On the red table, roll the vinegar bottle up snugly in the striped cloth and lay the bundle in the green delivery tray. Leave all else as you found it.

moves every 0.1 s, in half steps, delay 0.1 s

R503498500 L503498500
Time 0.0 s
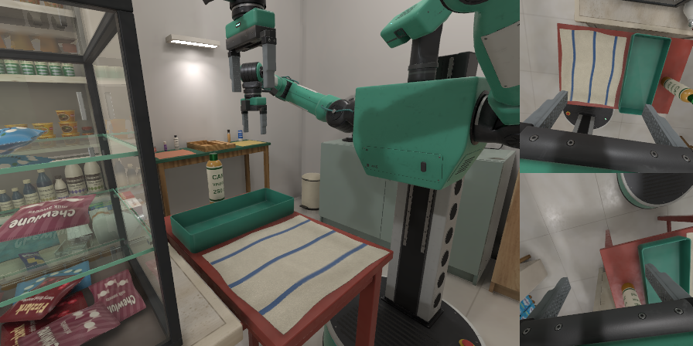C516 R494527493501600500558500419110e531481577 L496493385501600500441501581110e584452359

R502498501498502499500
R496500502495508496500
R487504500490518490500
R477510500483530480500e484546505
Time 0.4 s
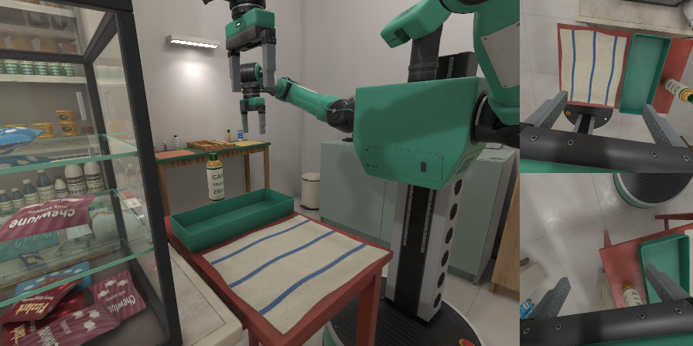C516 R492527493503600497554496416110e531482577 L496493385501600500441501581110e584453359

R464516501477542470500e478564506
R454524498475550461500e473574502
R448532493472554454500e466584495
R442540487474556448500e460594487
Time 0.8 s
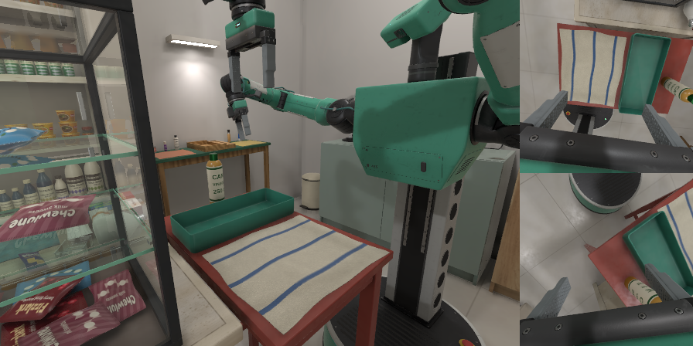C516 R483532493524594475519470407110e527494579 L496493386501600500441501581110e584453359

R440548477477556440500e450598473 L506498499
R436554465481552436500e446598462
R435556456485546434500e443592449
R440552447491540436500e445578441
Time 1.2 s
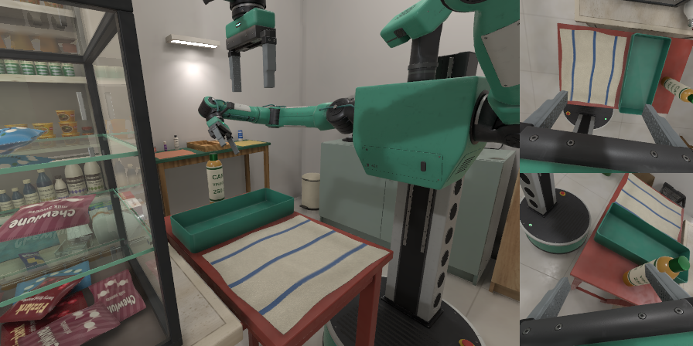C516 R469543486548569446463460416110e518515574 L496493386501600500441501581110e584452359

R446548442497534440500e447568435
R452546441501528446500e451554433
R459538444503522452500e455538436
R466528449503518462500e462526444
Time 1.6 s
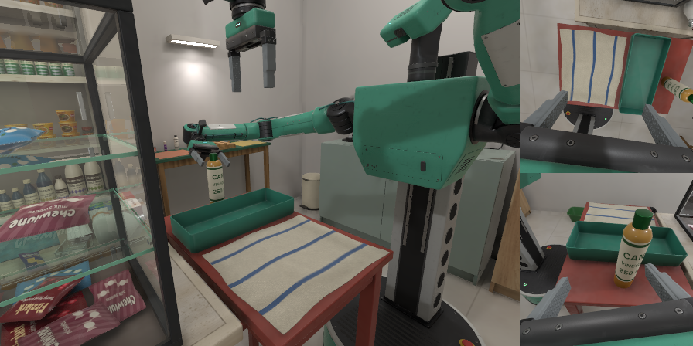C516 R456554474559544432431484429110e506529560 L496493385501600500441501581110e584452358

R476518459503512472500e471520453
R486510472503508482500e481514466
R495504486503504492500e490510480
R501500496501502498500e494504491
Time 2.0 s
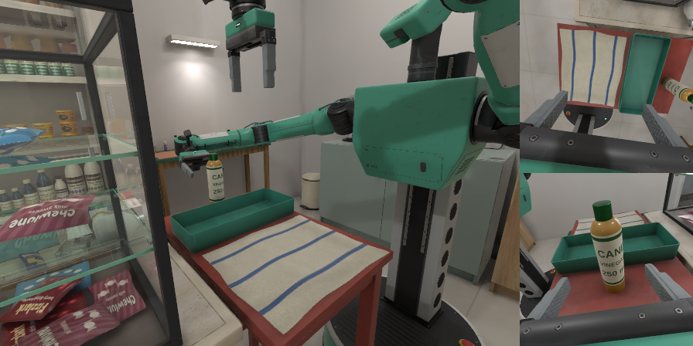C516 R451558466561534429424500435110e500533551 L496493385501600500441501581110e584452359

R503498500
hold
hold
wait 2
R506496499
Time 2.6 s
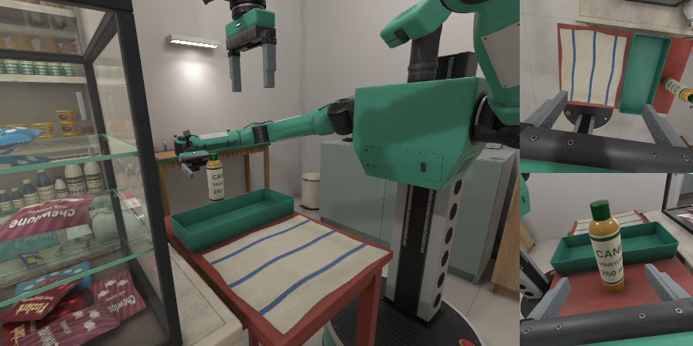C516 R451558466561534428424500435110e500534550 L496493385501600500441501581110e584452359

R506494499
hold
hold
hold
R510502490500500500480
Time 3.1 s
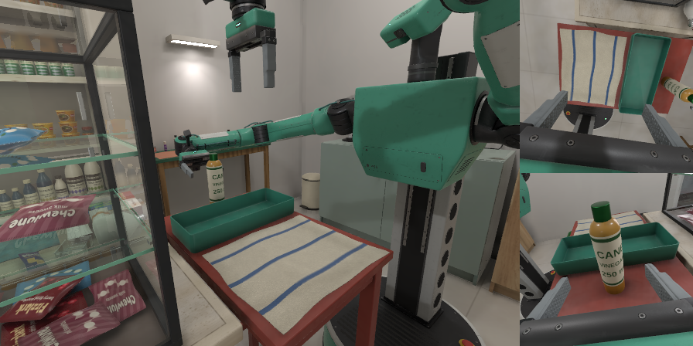C516 R451558466561534428424500435110e500533551 L496493386501600500441501581110e584452359

R518508476500500500476
R530516457500502500500
R541522443
R546522442500502500500
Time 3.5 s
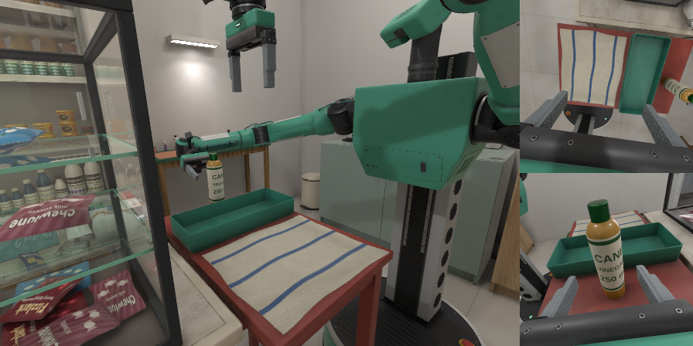C516 R455560460560534428423500436086e500534551 L496493386501600500441501581110e584452359

R541520449
R533516462
R522510474500500500460
R512502487500500500460
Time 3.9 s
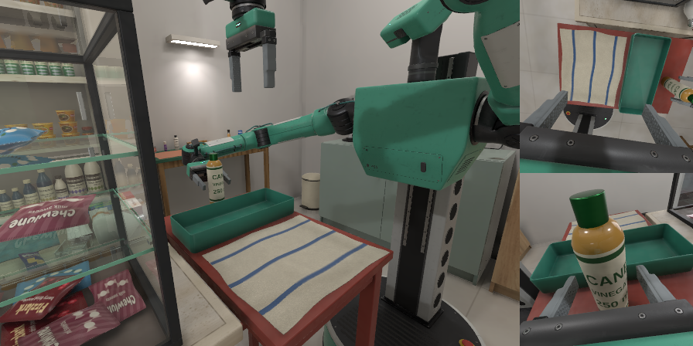C516 R463565449560534428423500436086e501537551 L496493385501600500441501581110e584452359

R505496496500500500471
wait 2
R503496502500500500492
hold
R503496500
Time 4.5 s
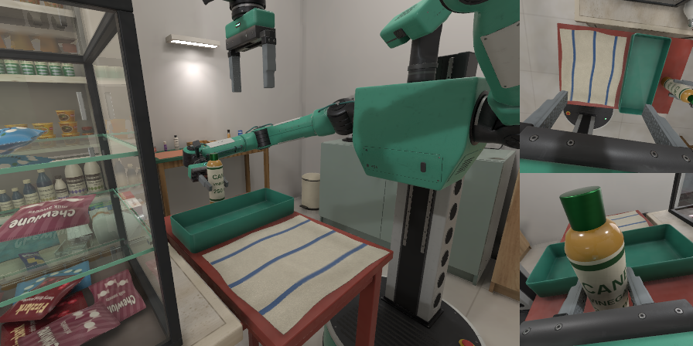C516 R464566448560534428423500436052e501538550 L496493386501600500441501581110e584452359

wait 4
R503494500
hold
hold
hold
R503482500502500504500 L516506499500506500460
R503464500505500506500 L527518498500512500460
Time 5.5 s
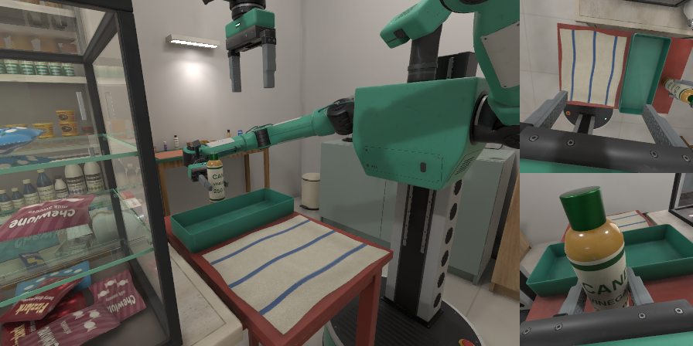C516 R464565448560534428423501436052e501538550 L496493386501600500442501581110e584452359

R503436500510500507500 L546532495502522501460
R503414500513500510500e493462502 L565544494502530501460
R509408492516500515500 L576552492500534500468
R519418482521500518500 L578554493500536500500e541506443
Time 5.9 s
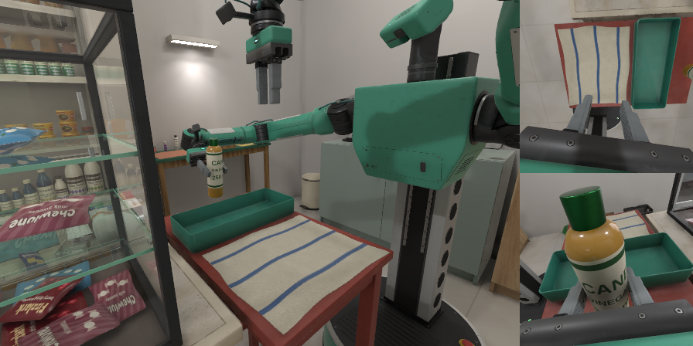C516 R464551447557545431423500436052e500532551 L507502384500600500458500591031e591452348

R533452462524500521500 L574554495500538500500
R545486444526500522500 L574556495500538500500
R553508433526500522500 L576558495500536500500
R556516429526500522500 L576554492500536500500e536520452
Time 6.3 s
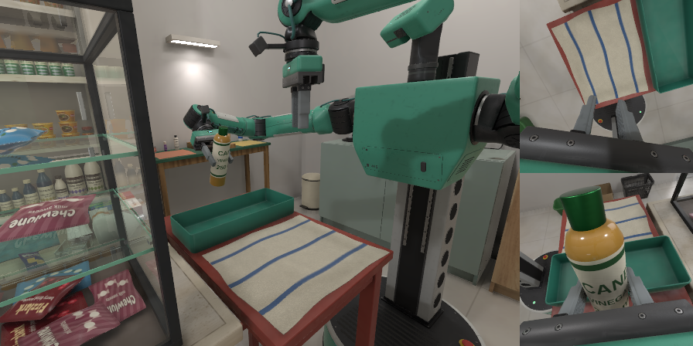C516 R472544438548566442423500436052e497526548 L523515383500600500485500599030e601454335

R557518431526500522500 L578554493500538500500e535522456
R559516432526500522500 L576556495501536498500e533526457
R559518432529500522500 L575556494501536498500
R557516431529500522500 L575556494500538500500
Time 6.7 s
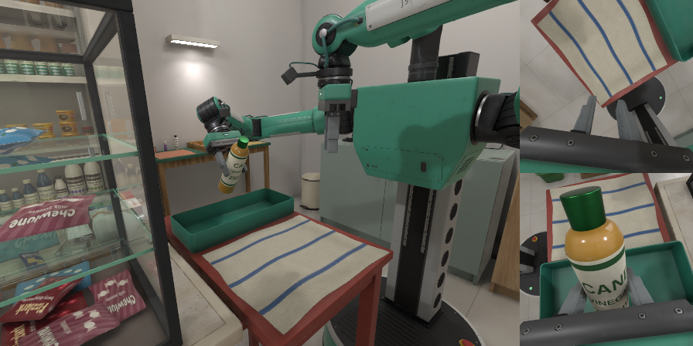C516 R484549423535584458423500437052e490526536 L539527382500600500514500599030e610459324

R556516429526500522500 L575556494500538500500
R557516431526498522500 L576556495500536500500
R558516433528498523500 L578556493498536499500e534530468
R558514433528500523500e487476378 L576556495498536499500e533530470
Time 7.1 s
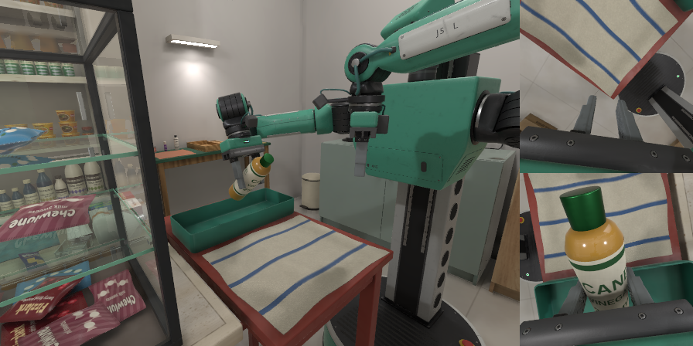C516 R496554407519595477423500436052e484524514 L556540381500600500541500591030e618466315

R555516434526500522500e494474375 L576554495500536500500e533534470
R553522437526500522500e505478374 L575556494500538500500e533538470
R548532443526500522500 L571554496500536500500e530538473
R543542450528500523500 L565548497500532500500e530532477
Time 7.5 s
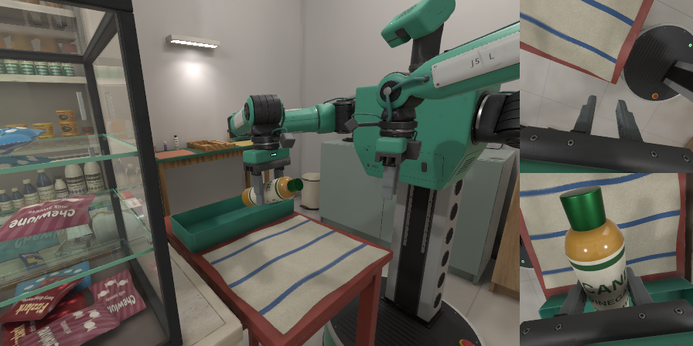C516 R507559393502600498423500436052e482518487 L572553379500600500566501576030e625473309

R538556456528500523500e527484388 L550536497500524500500
R532566464526500522500e530480400 L531522498500516500500
R526568472523500520500e534488408 L516510502
R522564477521500516500e533490422
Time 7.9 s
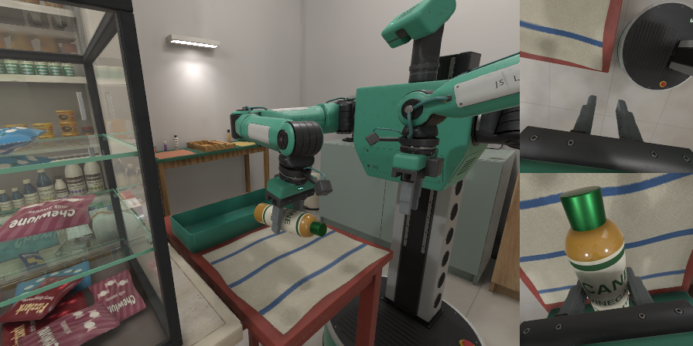C516 R514573384484597519423500436052e488515463 L581560378499600500577501564030e631478305

R512548487511500508500e524494448 L500498503
R504530498
R502512504
R502498504500500500500
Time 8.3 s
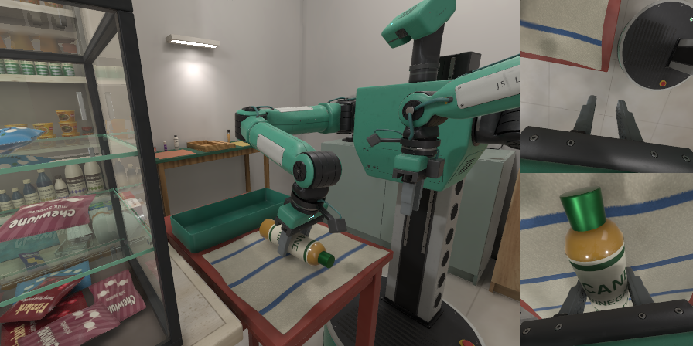C516 R516583381479594526423500437052e492514452 L581560378499600500577500564030e631478305

R502494501
hold
hold
hold
R499496504
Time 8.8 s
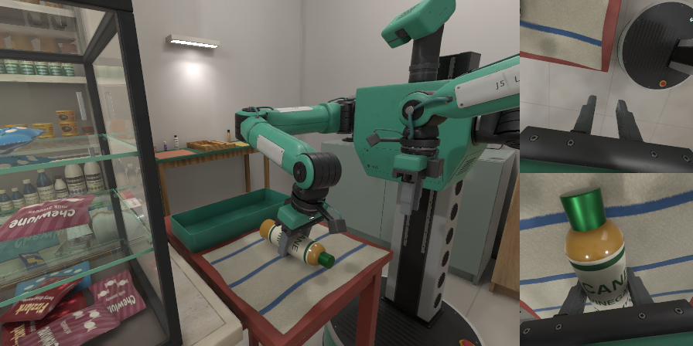C516 R516583381479594526423500436052e492515451 L581560378499600500577500564030e631478305

R498498506 L501496506
hold
hold
hold
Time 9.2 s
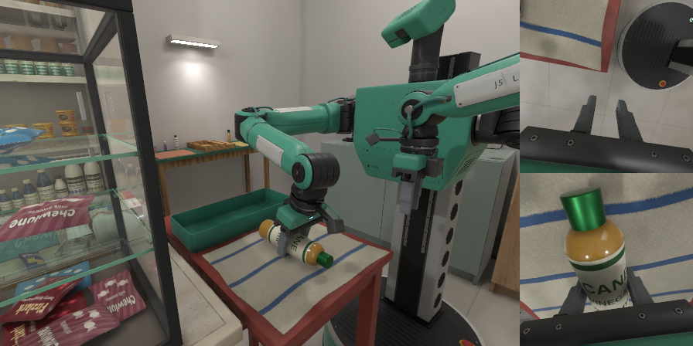C516 R516584381479594526423500437052e492515452 L581560378499600500577500564030e631478305

hold
R502498501
R501500498
R501502498
R500502500
R502504501
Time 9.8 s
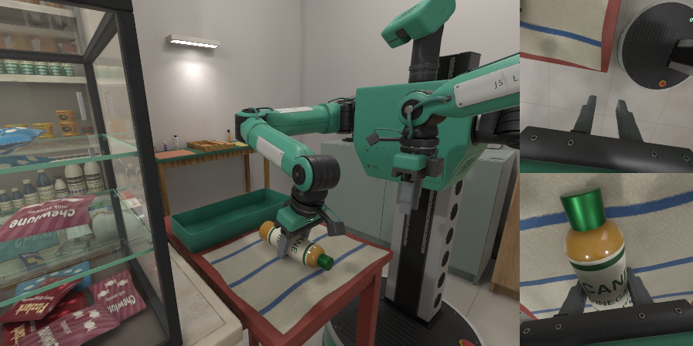C516 R516585381479594526423500436052e492515452 L581560378499600500577500564030e631478305

R502506501
R502506501
R502496501
hold
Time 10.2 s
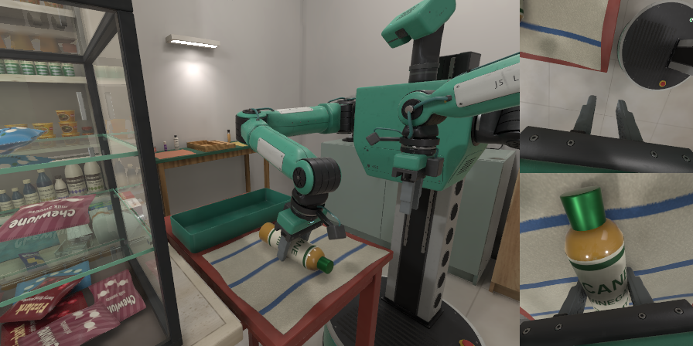C516 R516586381478594527423500437052e493516451 L581560379499600500577500564030e631478305

R500496503
hold
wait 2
R502494501500500500523
R500496503
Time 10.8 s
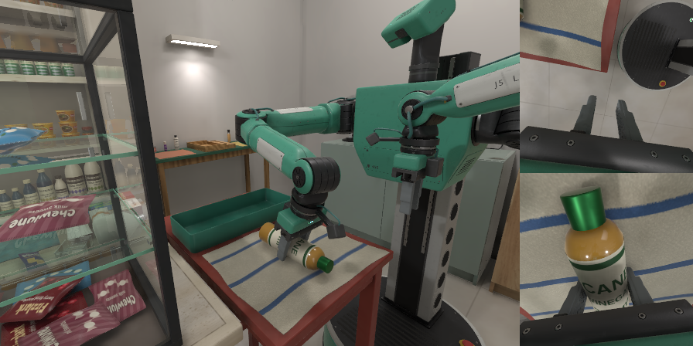C516 R516586381479594526423500436052e493516451 L581560378499600500577500564030e631478305

R500496503
hold
hold
hold
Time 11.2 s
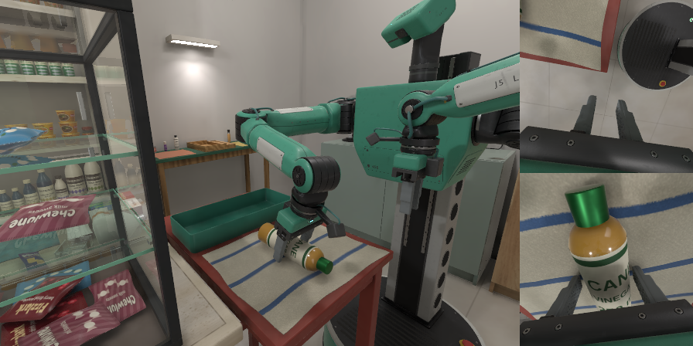C516 R516585381479594527423500436075e493516451 L581560378499600500577500564030e631478305

hold
R502486501
R502468501
R500440503
R501420506499500502460e500432507
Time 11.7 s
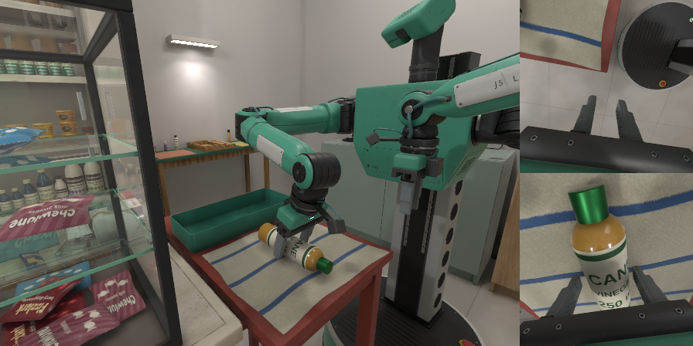C516 R516582381479594527423501436075e492514451 L581560378499600500577500564030e631478305

R503416520497500498460e494428521
R505424539492500494461e480450553 L500498503
R507460568486500489500 L491504506
R507494590484502485500 L480512507
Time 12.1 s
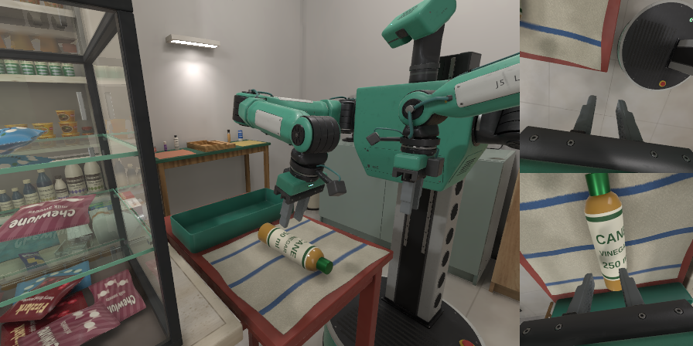C516 R517565385480595524423500436035e490501458 L581560378499600500577500564030e631478305

R507510598482502484500 L461522508
R509512594482502484500 L446530512500502500500
R509512592482502484500 L440534513
R509510584482500487500 L442534511
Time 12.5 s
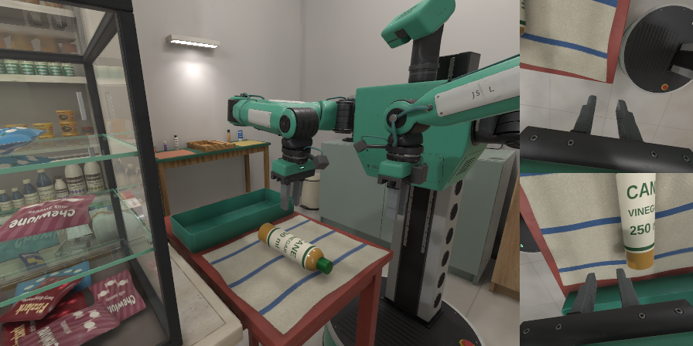C516 R518566405491599510422500437030e483504483 L573565380500600500577500563030e622481307

R507506563487500490500 L458526509499502502500
R505502539495500494500 L476514505
R505500516498500496500 L490506500
R503500502
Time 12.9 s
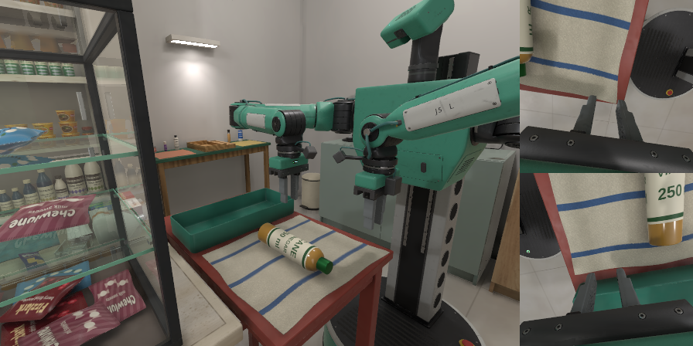C516 R520568419499600500422500437030e482508504 L563571382500600500578500563030e613485309

hold
hold
R502498501
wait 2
R503498500 L503498500
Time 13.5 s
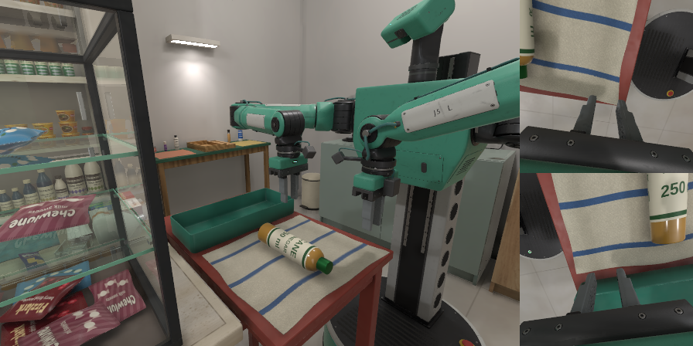C516 R520568419500600500422500437030e482509505 L563571382499600500578501563030e612485310

hold
L503498500
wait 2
R512512507 L503508500
R530534520 L502526497
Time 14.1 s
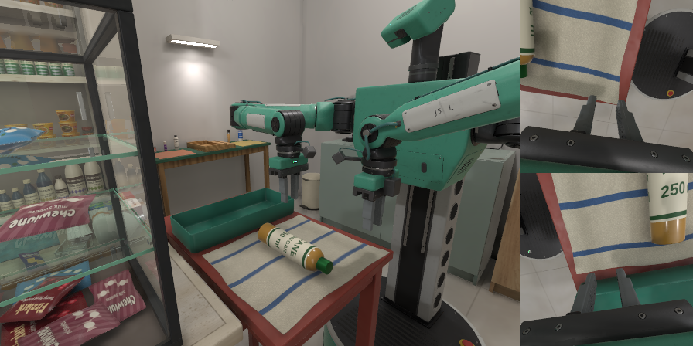C516 R520568419500600500422500437030e482509505 L563571382499600500578501563030e613485309

R540554527 L504542495
R538566529 L504552495
R529564522 L504552495
R514556511502502501500 L501544498
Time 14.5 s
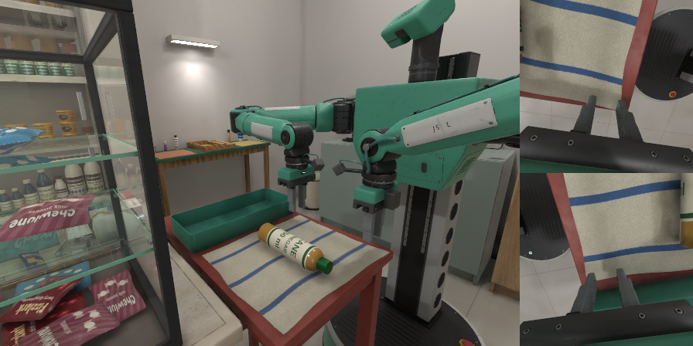C516 R527579424500600500422500437030e482515506 L564580381499600500578501563030e611490309

R506538502 L502530501
R502518501500500500500 L502514501
R500506500 L502506501
L502504501
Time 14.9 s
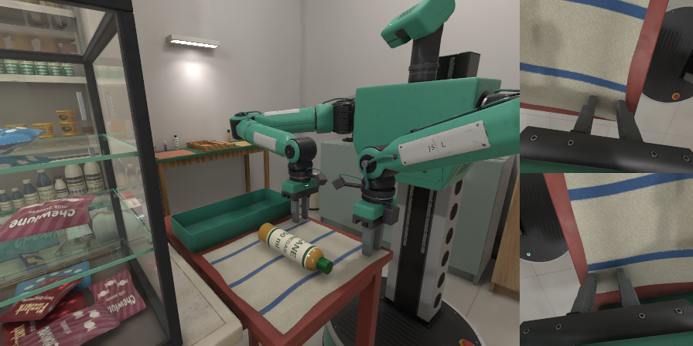C516 R529587426500600500422500438030e482520505 L564587380499600500578501563030e609495308

R500504500 L503504500
R500502500
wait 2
R500502500500500500490 L500504500500500500490
R498502499500500500490 L500504497500500500490
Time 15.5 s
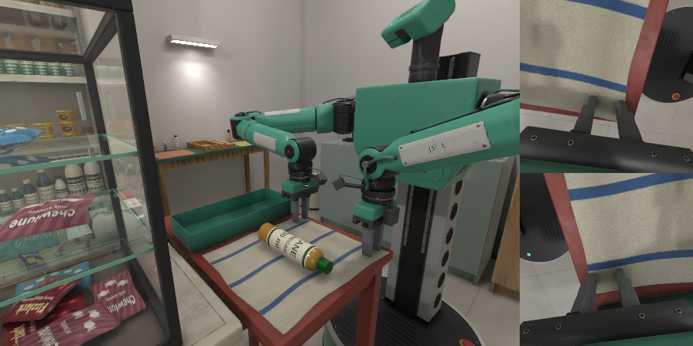C516 R529587426500600500422500438030e482520505 L564587380499600500578500563030e609495308

R498502499500500500490 L500502497500500500490
R498500499 L500502497
R497502498500500500493 L497504498499500502493
R497502498500500500493 L497502498499500502493
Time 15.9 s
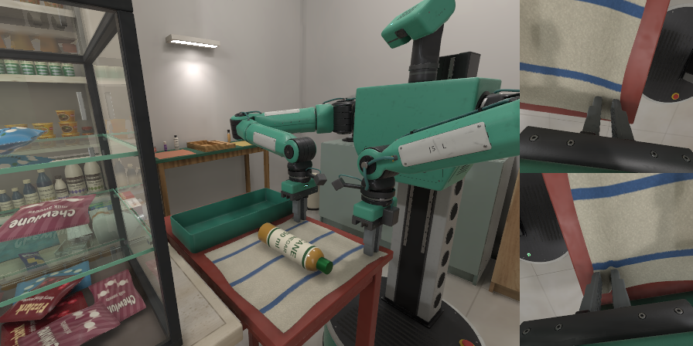C516 R528587425500600500422500438014e482520505 L563587380500600500578500563014e610496308

L500502497500500500495
R498502499499500502495
hold
hold
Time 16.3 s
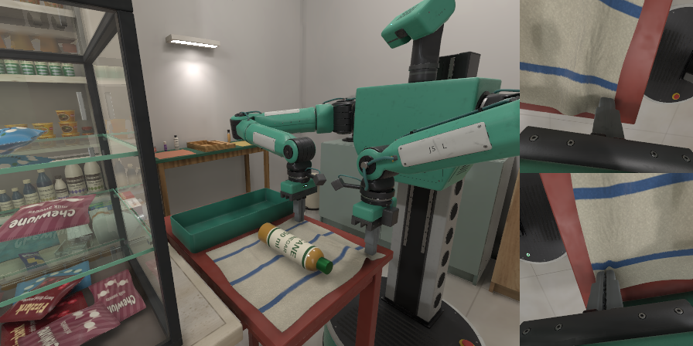C516 R528587425500600500422500438002e482520505 L563587380500600500578500562000e610496308

hold
L500504500
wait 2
L500488500
L501478498500500500530
L498472496
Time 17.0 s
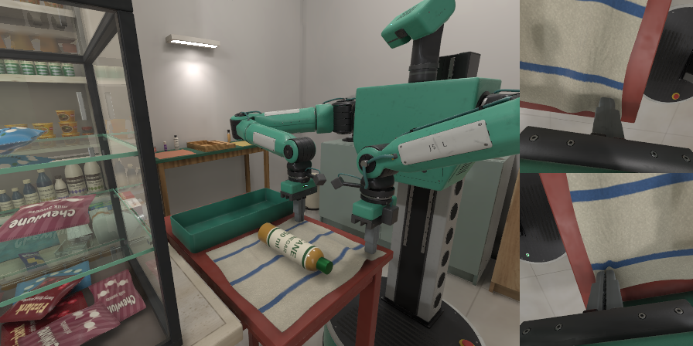C516 R528587425500600500422500438002e482520505 L563586380500600500578500563000e610495308

L492470494
L490476493
L490486493
L496494495
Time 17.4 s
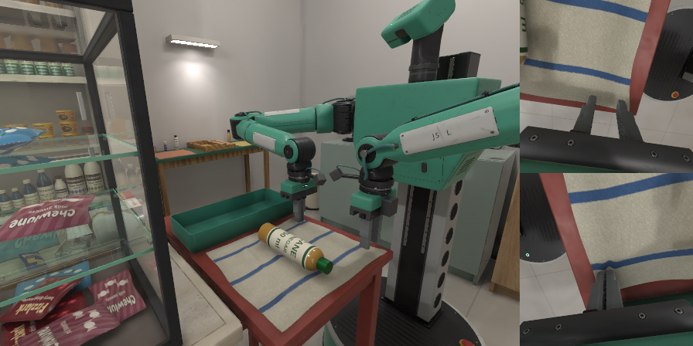C516 R528587425500600500422500438002e482520505 L561581378500600500578500562030e612492308

hold
hold
hold
L504506505
L509518512
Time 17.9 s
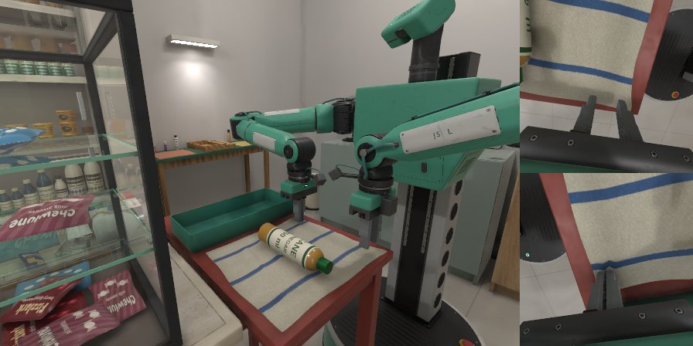C516 R528587425500600500422500438002e482520505 L561580378500600500578500563030e612492308

L510528513
L508530509
L504524505
L503514502
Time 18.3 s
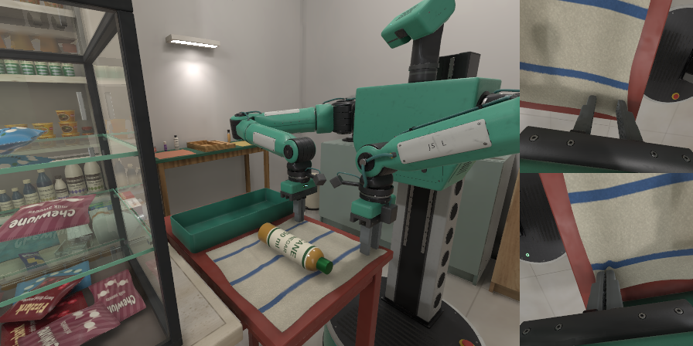C516 R528587425500600500422500438002e482520505 L562586380500600500578500562030e610495308

L502506501
L502506501
hold
hold
L503504500
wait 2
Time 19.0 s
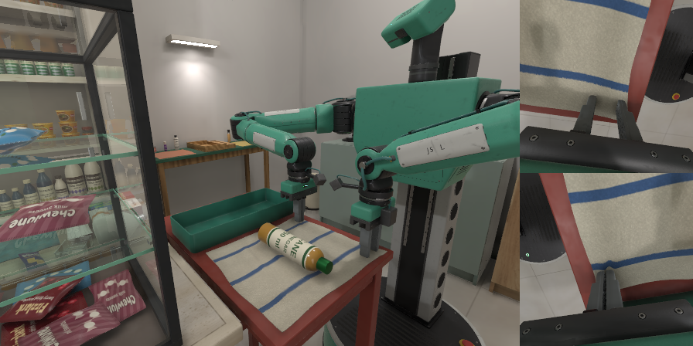C516 R528587425500600500422500438002e482520505 L562587380500600500578500562030e609496308

hold
hold
L502504501501500498500
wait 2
L501504498500500500493
hold
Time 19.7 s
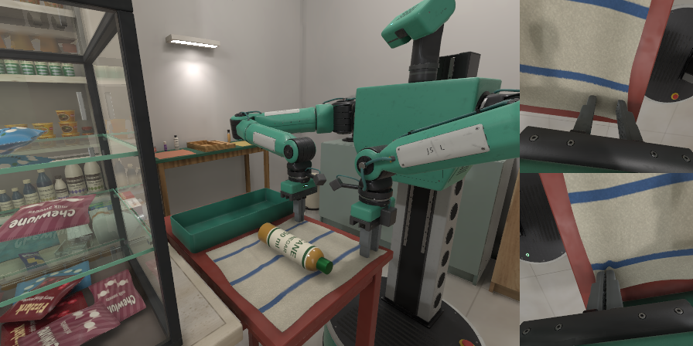C516 R528587425500600500422500438002e482520505 L562587380500600501578499562030e609497308

L500504500500500500494
L498504499
L500504497500500500494
L500504497
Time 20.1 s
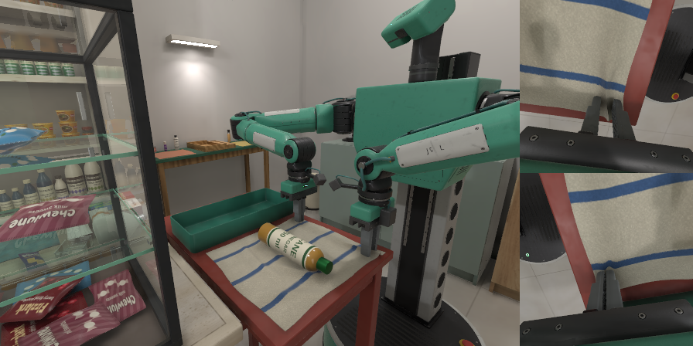C516 R528587425500600500422500438002e482520505 L562587380501600501578499562017e609497308

L500504497500500500494
L498506496500500500494
hold
hold
